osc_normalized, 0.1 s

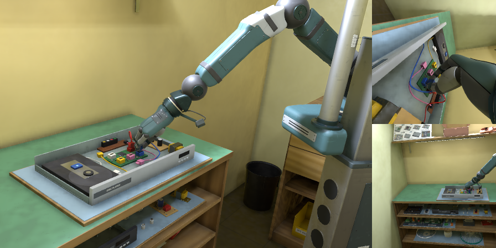R 97 685 51, 44 25 -86, -55 84 -3, 2, tips 14 35 124, 16 60 125, 6 45 63. Base. Camera -882 891 490, 89 -31 -33, -29 -95 10

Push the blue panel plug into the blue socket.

[0.003, -0.005, -0.002, 0.039, 0.011, 0.000, 1.00, 0.000, 0.000, 0.000, 0.000, 0.000, 0.000, 0.000, 0.000, 0.000, 0.000, 0.000, 0.000]
